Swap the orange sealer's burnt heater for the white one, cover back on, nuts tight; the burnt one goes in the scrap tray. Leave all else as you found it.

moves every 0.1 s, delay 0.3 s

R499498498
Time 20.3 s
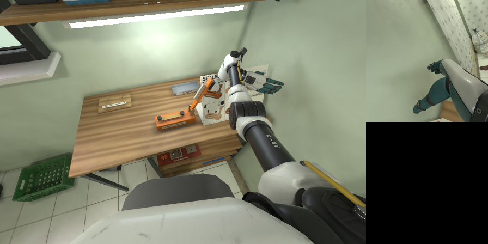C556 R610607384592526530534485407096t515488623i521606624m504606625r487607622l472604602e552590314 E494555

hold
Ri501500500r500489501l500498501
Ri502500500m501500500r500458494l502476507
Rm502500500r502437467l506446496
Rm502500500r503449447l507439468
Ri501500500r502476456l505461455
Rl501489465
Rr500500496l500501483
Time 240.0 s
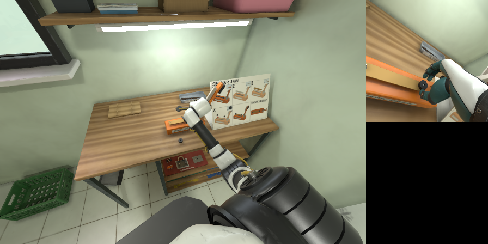C547 R517643395499599515485485598031t515524624i524569625m506570625r490540565l478540558e554626296 E466545

hold
R500499499499499501500
hold
R500498500
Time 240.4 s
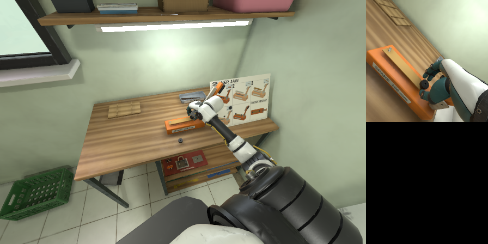C547 R517645395492599513445484582031t515524624i524569625m506570625r490540566l478539559e572617300 E466545

Rt500504500i500496500m500495500
R500498500500501500500
Rt500504500i500496500m501495500
R499498499500502500500t500504500i500497500
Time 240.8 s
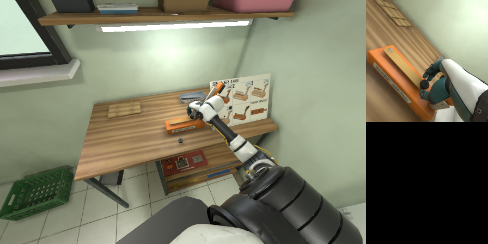C547 R517644395491599512445485582031t515524624i524569625m506570625r490540566l478539559e573616300 E466545

Rt501505499m500498499r500500499
R499498499500502500500t501513496i499494498m499495497r500500497l501500498
R499498499500507500500t502520493i498491497m499491496
R499498498500521499500t502519494r500500497l501500497
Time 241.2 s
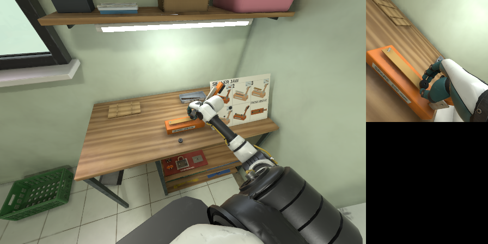C547 R517644395492599513447485583022t515527624i524565625m507564625r490540566l478539559e572616300 E466545

R498498499500535499500t503519494i499490497m500491497r500500497
R498498499500545500500r500500497l500500498
R498498500500549500500r500500497l500500498
R498498500500554499500r500500497l500500498
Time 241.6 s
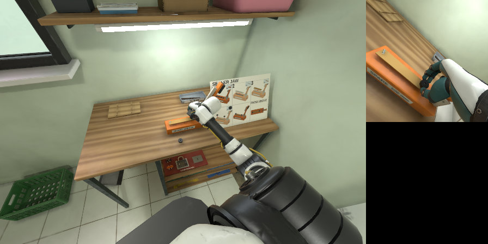C547 R517645395494599513463485592019t514530623i523565625m506563624r490540563l479540556e568619298 E466545

R498499500500559499500
R497499500500560499500r500501497l500501498
R498498501500558498500
R498498501500555498500
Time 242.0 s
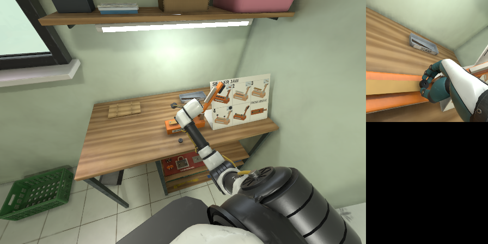C547 R518645395504599513532486594018t515529624i524563625m506562625r490540559l479540554e543629296 E466545

R499498501500548499500t504520494r499501499l500501499
R499498501500542499500
R500498501500539500500
R500498500500527500500r500502499l500501499
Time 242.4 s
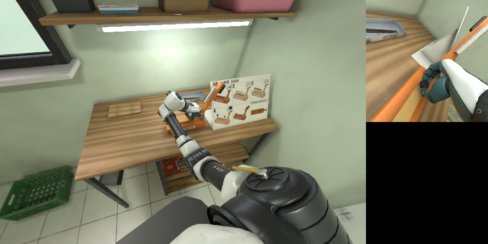C547 R517645395513599506589486543018t513529624i524563625m506563625r490541557l479541552e519620306 E466545

R501498500500512500500
hold
R501498499t506518495i498492498
hold
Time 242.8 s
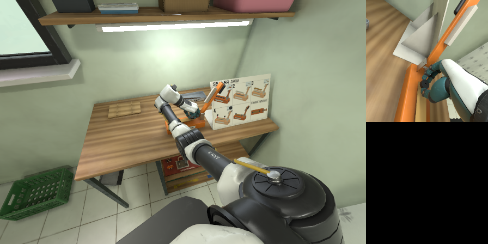C547 R517645395515599500599485501018t513530624i524563625m506563625r490542556l478542551e509606318 E466545

Rt505516495i498493498m500493497
Rt501507498i500497499m500497499
R500498500500498500500t499499500i501500500m500501500
R500497499500487500500t499497500i501502500m500503500
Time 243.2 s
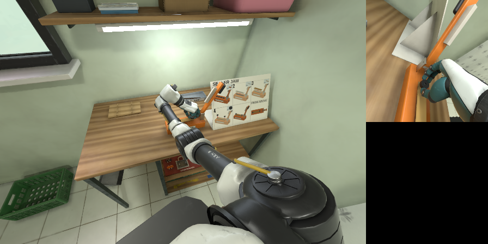C547 R517645395515599500599485500019t514529624i524564625m506563625r490543556l478542551e509605318 E466545

R500495499500473500500t500496500i500504500m500505500
R501495497500464500500i500504500
R501494497501457500500
R502496497501451500500t501499500i500502500m500502500r500499502l500500502
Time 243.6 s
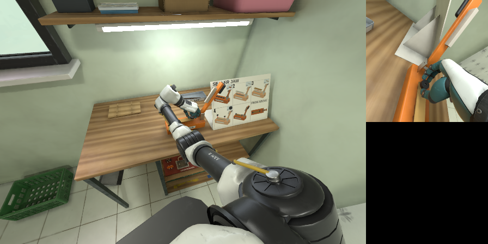C547 R517644395514599501598486512023t513527624i525565625m506566625r490543556l478542551e510607316 E466545

R502497497500446500500t501499500i499501500r500498506l501498505
R502498498500441500500i499501500r500498504l501497506
R501498499501441500500t501499500r500497504l500499503
R501499499501444500500i500501500r500498503l500500502
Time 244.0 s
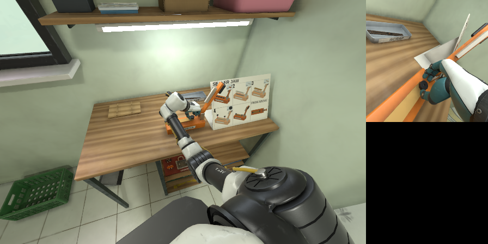C547 R518643395510599510572486568029t513525624i525569625m506569625r490542557l478542552e521622304 E466545

R500499498500448501500r500499503l500500502
R500501499500452501500r500500502
R501502499500455501500r500500502
R501502499500462501500l501500501
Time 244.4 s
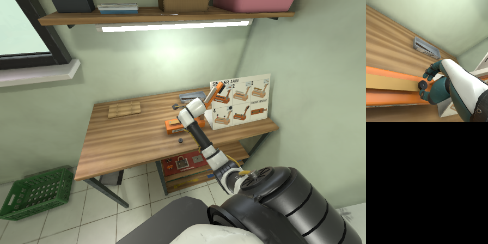C547 R518643395501599515502485599031t514524624i524570625m506570625r490539563l478540557e546628296 E466545

R501500500499478502500r500501501
R500499500499492501500r500501501
Rr500501501l500499501
R499499499500500501500
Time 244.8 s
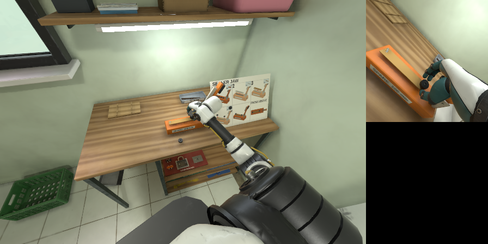C547 R517644395493599513447485583031t515524624i524570625m506570625r490539565l479540558e570618299 E466545

hold
hold
R500498500500501500500t500504500i500496500m500496500
R500498499
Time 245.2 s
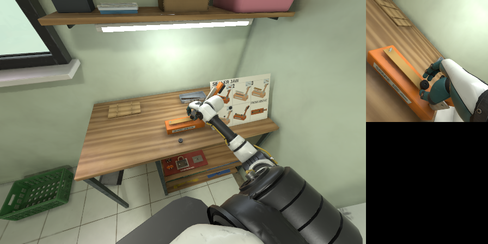C547 R517645395491599513445485582031t515524624i524570625m506570625r490540566l479539560e572616300 E466545

R499498499500502500500i500495500m500496500
Rt500503500i500496500m500496500
R499498499500502500500
R500498499500503499500m500499500
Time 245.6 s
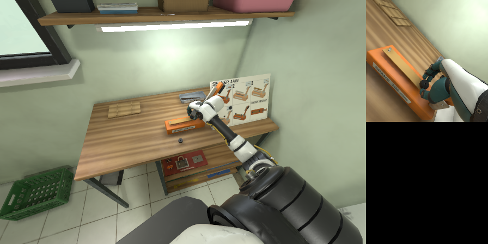C547 R517645395491599512446485582025t515527624i524567625m506566625r490540566l479539560e572616300 E466545

R499498499500509499500t501510497i499495498m500496498r500500498l500501498
R499498499500517500500t502518494i498491497m500492496r500500497l501500497
R499499499500529500500t503519494i498491497l501500497
R499498499500539500500t503519494i498490497m500491496r500500497l501501497
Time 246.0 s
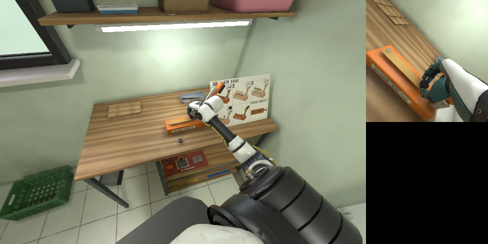C547 R517644395492599513449485585022t515528624i524565626m506564625r490540566l479539560e571617300 E466545

R498498499500546499500m499491497r500500497l501500498
R498498500500550499500l500500498
R498498500500552499500m499492497r500500497l500500498
R498498499501536499500
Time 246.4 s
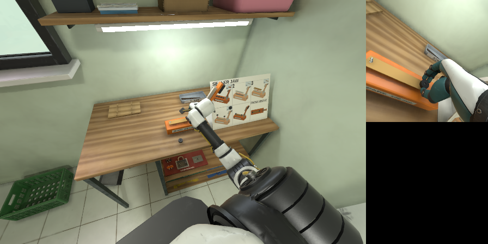C547 R517645395498599514490486598019t514530623i524564625m506563624r490540562l479540556e559625296 E466545

R499498499501516499500r500501497l500501498
hold
hold
R500498500500521499500t505519494r499501499l500501499
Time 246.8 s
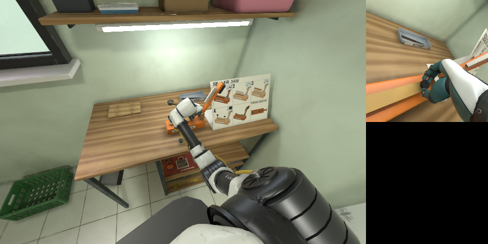C547 R518645395506599513545485588019t512530623i523563625m505563625r490540559l479540553e535628297 E466545

R499498500500539499500
R498498500500533499500
Rt505519494r500501499l500501499
R501498499500503500500
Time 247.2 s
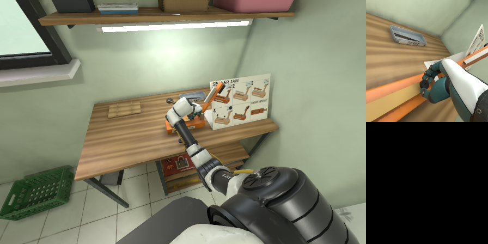C547 R517645395509599512560485579019t513529623i523563625m505563624r490541557l478541552e530628298 E466545

hold
hold
R500498499500520500500t507519494r500501499
R500498500500538500500
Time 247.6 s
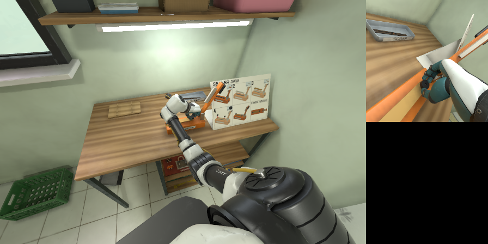C547 R517645395511599510575485564019t512529623i523563625m505563625r490542556l478542551e522624302 E466545

R499498500500533499500
R500498499500514499500
hold
Rt509519494
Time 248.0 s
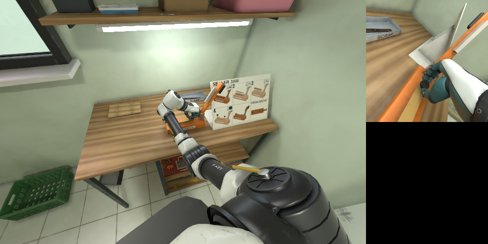C547 R517645395514599505592485538019t512529623i523563625m505563625r490543556l478542551e517618308 E466545

R500498499500502500500
R500498499500513500500
R500498500501526500500
R500498501501532500500
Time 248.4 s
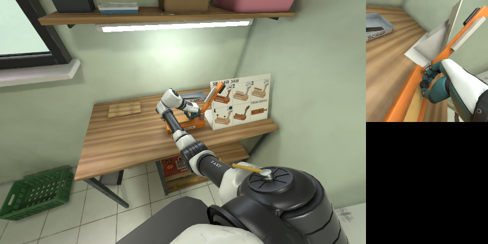C547 R518645395514599504594485532019t512529623i524563625m505563625r490543555l478542551e514616310 E466545

R500498501500524500500t510520494
hold
hold
Rt513519494i498490497
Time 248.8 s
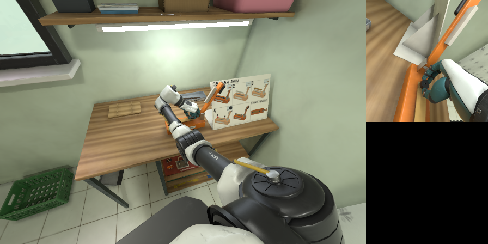C547 R518645395515599500599485500018t510530623i524563625m505562624r490543555l478542551e510606317 E466545

Rt511517496i499492498m500494498
Rt505507499i499497499m500497499
R500497499501501501500t500499500i500501500m500501500
Rt500497500i500503500m500503500
R500498499t501496500i500505500m500505500
Rt503494500i500507500m500507500r500499504l501498502
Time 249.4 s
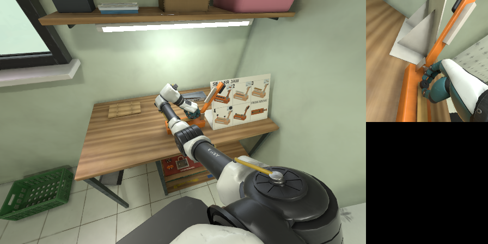C547 R518645395515599499599485495018t510529624i524563625m505563625r490543555l478542551e508602320 E466545

Rt505495500i500505500l500499502
Rm501503500r500498507l500499504
Rt503500501r500499504l500499503
Rr500500502l501498505
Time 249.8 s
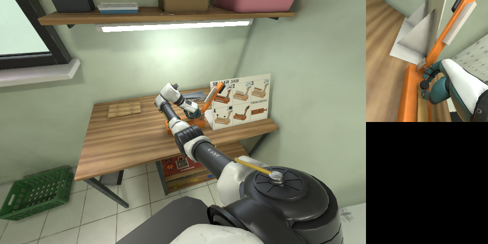C547 R518645395514599499599486494028t510525624i524568625m505568625r490543556l478542551e508603319 E466545

R499497497r500500502
Rl501499504
Rm500501501r500500502l500500502
Rr500500502
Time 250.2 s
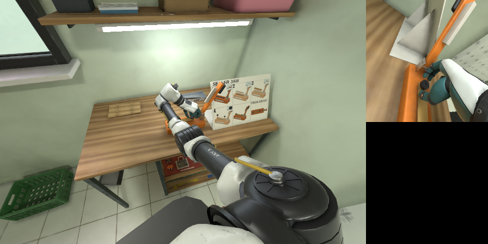C547 R518645395514599499599486494034t515522624i524571625m506571625r490541562l478540556e508603319 E466545

hold
R500496499
R500491499r500499501
R499485498500498500500
R497481495499494500500
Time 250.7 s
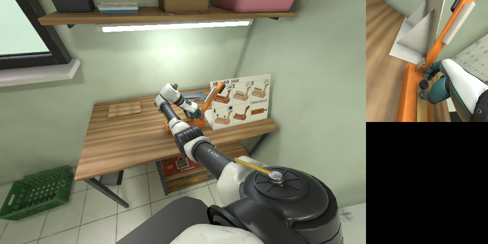C547 R517644395514599499599486494033t515523625i524571625m506572626r490541565l478539559e508603319 E466545

R496482492499485501500
R496488492498471501500
R497495492497460501500
R497498493497456501500
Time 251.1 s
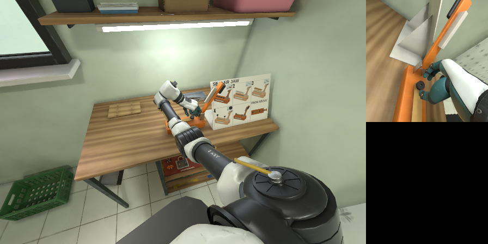C547 R517639394514599499599486500033t515523625i524571625m506572626r490540566l478539559e509604318 E466545

R497498493497456502500
R496498492498456502500
R495498491498455502500
R495498491497455501500
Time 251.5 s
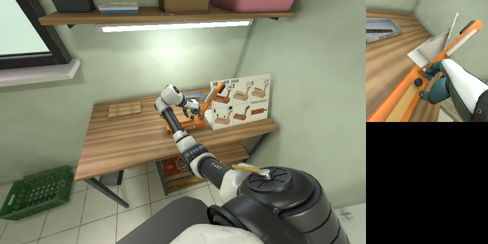C547 R515637392511599502585490552033t515523625i524571625m506572626r490540566l478539559e515617308 E466545

R495498491497455501500
R495499490497455502500
R494499489497455502500
R494498489497456502500
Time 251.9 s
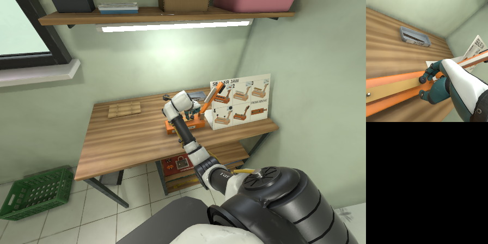C547 R513637389507600504537494593033t515523625i524571625m506572626r490540566l478539559e528627299 E466545

R492499484497458502500
R488499473497465502500
R482501461497474502500
R477505451498481502500
